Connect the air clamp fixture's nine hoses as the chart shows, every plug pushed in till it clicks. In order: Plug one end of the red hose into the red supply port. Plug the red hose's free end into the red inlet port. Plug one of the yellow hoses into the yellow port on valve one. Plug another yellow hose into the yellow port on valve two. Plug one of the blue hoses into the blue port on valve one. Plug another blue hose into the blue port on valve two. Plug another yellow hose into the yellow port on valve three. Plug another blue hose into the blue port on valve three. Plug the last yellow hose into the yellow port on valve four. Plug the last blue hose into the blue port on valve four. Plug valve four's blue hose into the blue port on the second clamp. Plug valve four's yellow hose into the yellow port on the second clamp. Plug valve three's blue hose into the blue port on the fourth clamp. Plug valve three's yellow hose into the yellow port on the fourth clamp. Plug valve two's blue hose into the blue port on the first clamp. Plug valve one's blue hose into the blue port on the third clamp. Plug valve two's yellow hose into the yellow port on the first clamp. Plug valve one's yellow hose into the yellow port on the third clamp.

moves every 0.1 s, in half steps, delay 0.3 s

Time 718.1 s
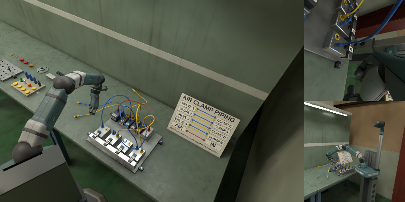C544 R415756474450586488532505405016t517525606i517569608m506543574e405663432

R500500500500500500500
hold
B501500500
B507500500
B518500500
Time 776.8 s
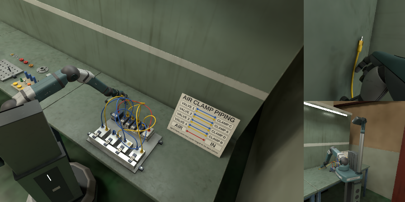C544 R472787539570571491500513599044t515507620i515588621m506544574e397676476

R443500466499500505500
R443500466499500505500
R442500464
R444500463499500503500
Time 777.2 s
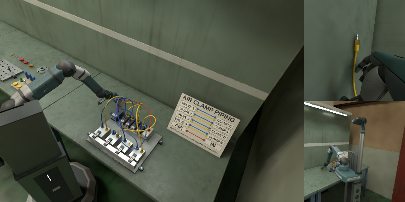C544 R458787531566575491500512599044t515507620i515588621m506544574e393667475

R447500464499498503500
R447502464
R448502463
R447500461498498501500
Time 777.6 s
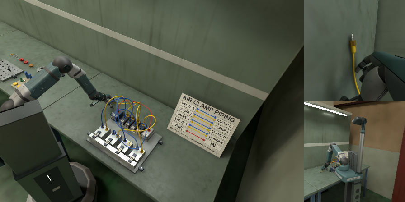C544 R447787525564576491500513599044t515507620i515588621m506544574e390661474

R448500463498496501500
R448502463
R450502462500498500500i501499501
R452496465500498500500
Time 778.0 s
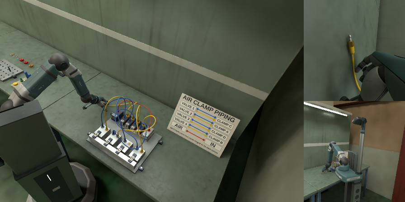C544 R434787516563577492498513599044t515507620i515588621m506544574e387656473

R469474479498498501500i501499500
R490452494
R500450500
R504458502500500500500
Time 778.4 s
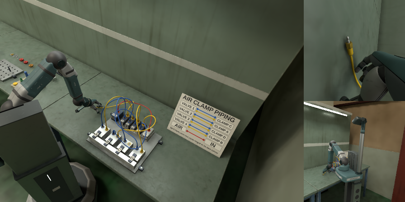C544 R422787508564577493495512599044t515507620i515587621m506544574e384653473

R503476501
hold
hold
R501500502
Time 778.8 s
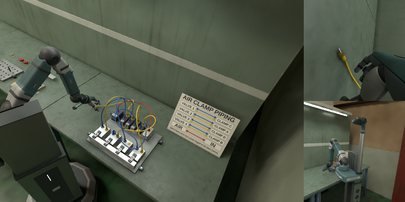C544 R421778507563577493495513599044t515507620i516587621m506544574e380644468

hold
hold
R500476500t501506494i501489487
R500452500500504504500t501512486
R498450501501512513500t501511487i501491489
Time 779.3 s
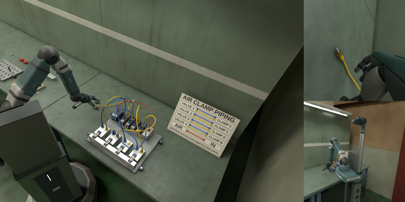C544 R421776507563577493495513599044t515506620i516587621m506544574e379643468

R499462503500518521500t501508492i501492497
R501478506501522525500t501507497i500494499
R501492506502524527500t500504499i500495500
R500498504501526525500
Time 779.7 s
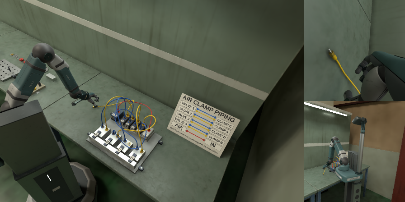C544 R421769507559580491498512599027t516517609i517575608m506544574e375637463

R501498506501526525500i500499500
R501498506501526525500t500501500
R500498504500528523500t501501500
R500498504500528523500i501497499m500500499
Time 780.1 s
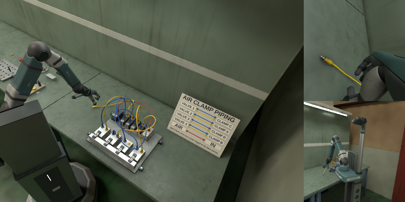C544 R420766508541590483514512598018t516523606i517569608m506544574e373634460

R500500504499528522500t500501500i500499500m501500500
R500500504499528522500t500501500m500500501
R500500504497530523500i500501500m500500501
R502500503496530521500i500501500
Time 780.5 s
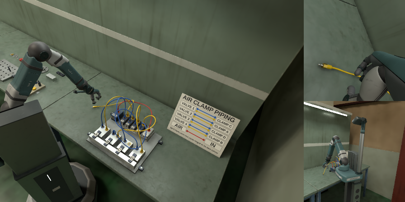C544 R420766509519595477531517594017t517524606i517568608m506544574e374634460

R502500503497528518500
R500500504497530518500
R499500503495530519500
R499500503494530517500
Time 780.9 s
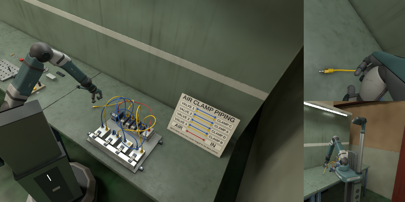C544 R419766510498596473548525584016t517525606i517568608m506544575e375636461

R500500504496530516500
R500500504494532517500
R499502503493532516500
R501502502493532516500
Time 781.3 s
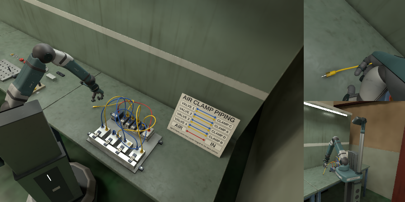C544 R418766510478594472561535571016t517525606i517568608m506544575e377638462

R499500503492532514500
R499500503492530514500
R499500503489530513500
R498502501489532513500
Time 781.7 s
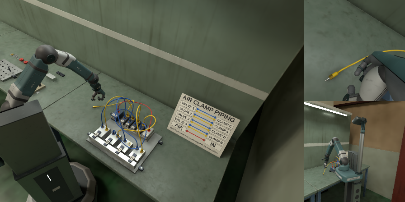C544 R417766511460588476572547552016t517525606i517568608m506544575e379640464

R498502501488532512500
R499500503488532512500
R498502501488532512500
R498502501487532510500
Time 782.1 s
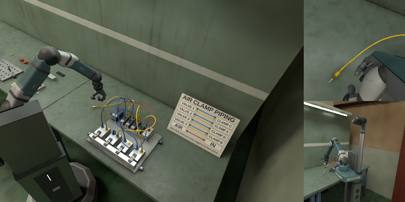C544 R417766512446582481576557530016t517525606i517568608m506544575e381643465

R497502502487532510500
R497500502484532509500
R498500504484530509500
R498502504483530507500
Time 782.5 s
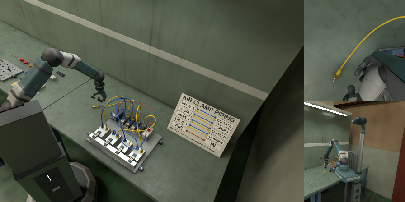C544 R416766513437576487576565509016t517525606i517568608m506544575e383647467

R497502502483530507500
R496500500482530506500
R497500502481530504500
R495500503480530505500
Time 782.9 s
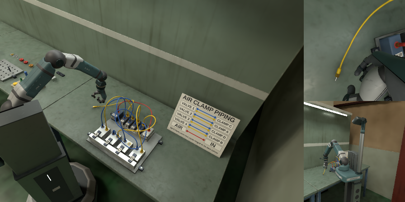C544 R415766514429570496569569480016t517525606i517568608m506544575e385651470

R495500503480530505500
R497500502479528503500
R497500502478528501500
R495500503478528501500
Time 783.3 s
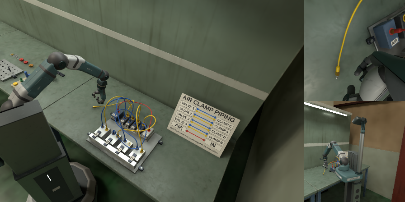C544 R414766514426568502561567458016t517525606i517568608m506544575e387655472

R495500503477526500500
R495500503477526500500
R495500503476526498500
R495500503474526499500
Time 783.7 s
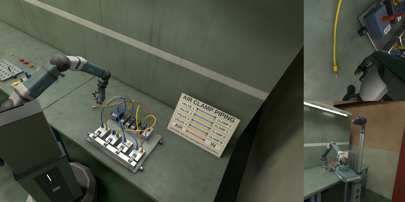C544 R413766515426567508547560435016t517525606i517568608m506544575e388659475

R496500505473524497500
R495500503473524497500
R495500503475522496500
R496498505474522495500
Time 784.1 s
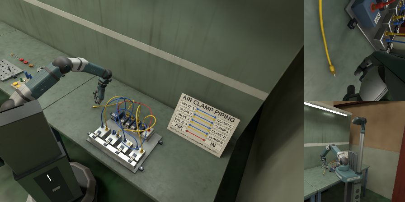C544 R412766516429569510533546417016t517525606i517568608m506544575e389665478

R496500505471522494500
R493508504471520494500
R495520503473518493500
R498548504478514494500
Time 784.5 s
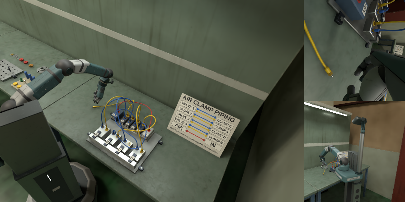C544 R411766517433574508516524404016t517525606i517568608m506544575e389672481

R498570504485510497500
R498566501492504498500
R500548500
R501524497
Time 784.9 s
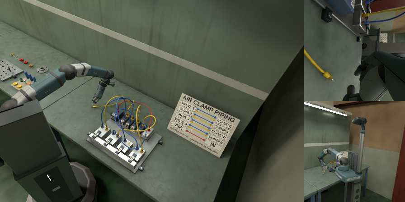C544 R410771517438578501503504400016t517525606i517568608m506544575e390684485

hold
hold
R500500500500500500500
hold
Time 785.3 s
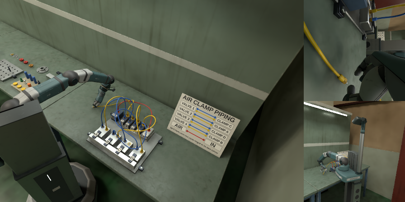C544 R410782518438579499501500400016t517525606i517568608m506544575e390694486

hold
R500520500
R500542500
R500544500
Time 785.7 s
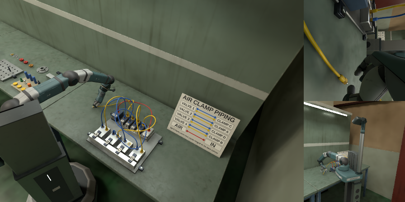C544 R410782517438579500501500400016t517525606i517568608m506544575e390694486

R500532500
R500518500
hold
hold
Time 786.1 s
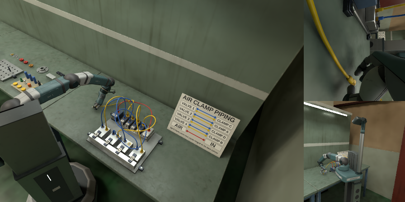C544 R410789518438579499501500400016t517525606i517568608m506544575e391701486

R502500499
R502498499
hold
hold
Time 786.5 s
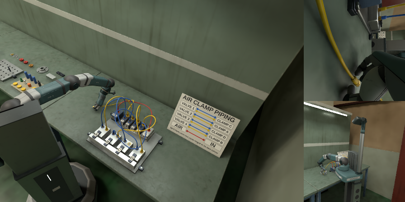C544 R410791518438579499501500400016t517525606i517569607m506544575e390703486

Rt501505500i501495500
hold
Ri500495500
Rt500502500i500495500
Ri500495500
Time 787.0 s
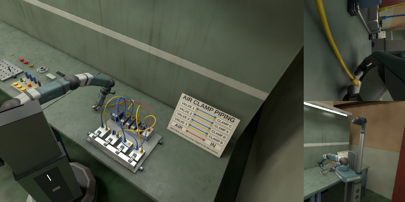C544 R410791518438579500501500400015t517526606i517568608m506544575e391703486

Rt500502500i501495500
Rt500503500i501495500
Rt500504500i501495500
Rt500500499i500499500
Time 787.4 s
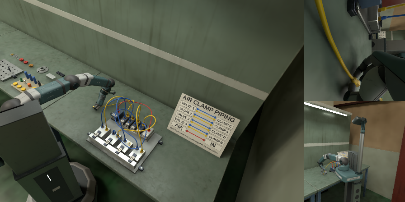C544 R410791518438579500501500400007t518530606i518561608m506544575e391702486

Rt500502498i500497498m500500498
Rt501505497i501495496m500500497
Rt501506497i501494496m500500497
Rt500504499i501495498m500500497
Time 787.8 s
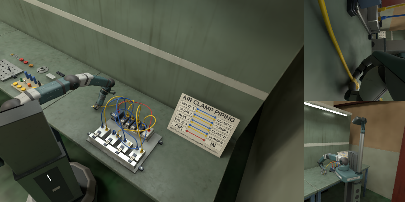C544 R410790517438579500501500400003t518532607i519558608m506544575e391702486

R500500500t500502500i501496499m500500497
Rm500500497
Rm500500497
Ri500496498m500500497
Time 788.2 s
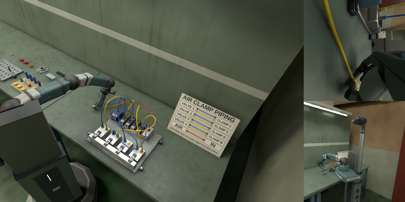C544 R410791518438579500501500400002t518534605i519558607m506544572e391702486

R500498500t500505498i501494497m500500497
R500478500t501510495i502489493m500501498
R500454500t500511495i502488493m500501498
R502432499505500497500t500508496i501490494m500501498
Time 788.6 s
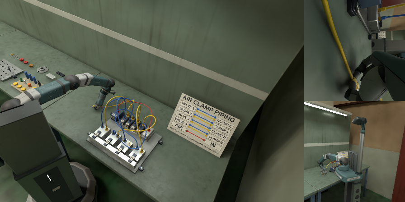C544 R410790518438579500501500400002t518534606i519558608m506544568e391702486

R504422500511498496500t500510496i501489494m500500498
R509428499519494493500t501511495i503488493m500500498
R511440498527492491500t501513493i503486491
R512450497532492488500i502487492
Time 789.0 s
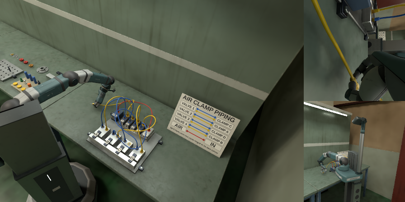C544 R410782518439579501501502400002t518534606i518557608m506545565e390692486

R512456497531490486500i498487491
R512458500530490485500t503515492i502485489
R513458502530490485500t503517490i504483488
R512458500529490483500t503519488i504481486
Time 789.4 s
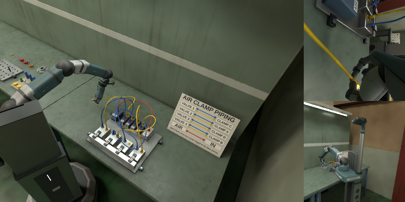C544 R413770518443582511506518402001t517535606i522556608m506545563e389670480

R512458500529488483500t502516491i503484489m500501499
R513458499528488481500t501511494i502488492m500501498
R513460499527488482500t501509495i502490493m500500499
R512460500526488480500i500490493
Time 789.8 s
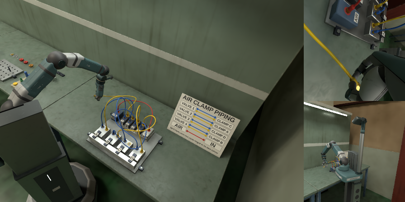C544 R416759518452583529518541411002t518534606i519557608m506545563e384652472

R512460500526488478500t502509496m500500501
R513458499525486479500m500500501
R513458499524486477500
R513460499524488477500
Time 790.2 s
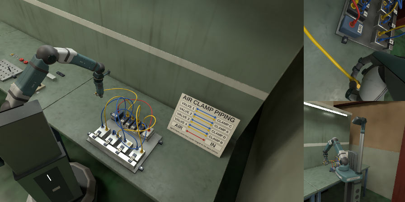C544 R420751518461582542533555423001t517535606i521556608m506545562e378640464

R513460499523488475500
R513460499523486475500
R513460499522486474500
R513460499520488475500
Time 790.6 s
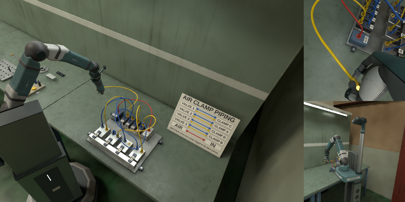C544 R423741519469579554550561439002t519534606i518556608m506545562e372631455

R513462499519488473500
R515462498518488471500
R515462498518488471500
R513462499518490471500
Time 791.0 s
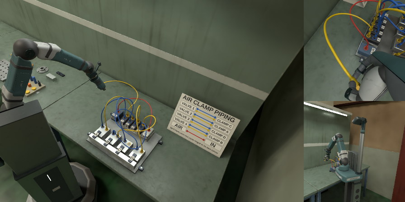C544 R426733519479574563567558454002t519534606i518556608m506545562e365625447

R513462499515490470500
R513462499514490469500
R513462499514490469500
R513462499514492469500
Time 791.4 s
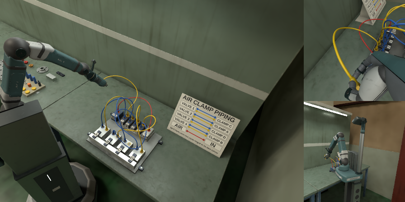C544 R430724519488569571583547469002t519534606i518556608m506545562e360621441

R513460499514492469500
R512462500513492467500t500510495i503489493
R513464502513494467500t500509496i502490494
R513466502512494470500
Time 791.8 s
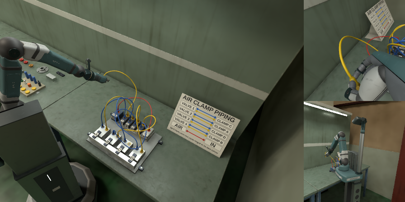C544 R433715519498563578594528480002t519534606i518556608m506545562e356619437

R510470501509496472500t501511495i496489493
R507476500507498477500t501509495i500490493
R504484500505498485500
hold
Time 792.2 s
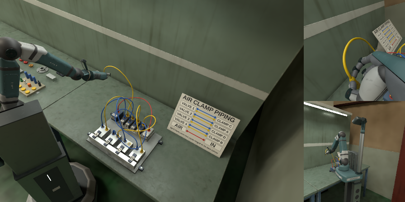C544 R436707520508555583599506486002t518534606i520556608m506545562e355619436

R502498499501500497500
hold
hold
hold
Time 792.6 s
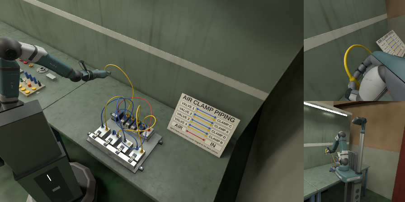C544 R438703520513550586599495488002t518534606i518557608m506545562e355619436

B495500500
B486500500
B475500500
B465500500
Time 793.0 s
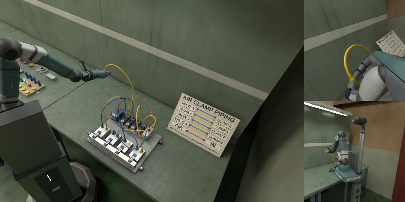C544 R438703520513550586599495488002t518534606i518557608m506545562e355619436

B456500500
B449500501
B443500501
B438500501
